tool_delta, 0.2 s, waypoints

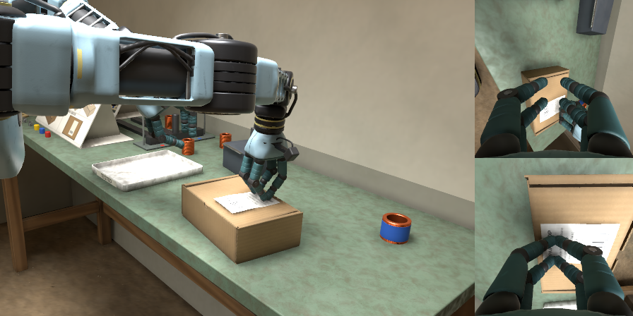R 67 363 877, -4 100 6, -85 0 -53, 0, tips 19 -3 130, 19 7 130, -19 6 131, -19 -5 131. L -108 269 943, 49 82 30, 70 -57 43, 18, tips 19 17 131, 19 -17 131, -19 -17 131, -19 17 131. Base. Camera 454, 1 32 95, 100 -4 0

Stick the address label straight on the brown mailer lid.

R499521496500499500500t500514493i500479489m500478487r500523486 L500501501500500500499t500501500i500500500m500500500r500501500 B500500500
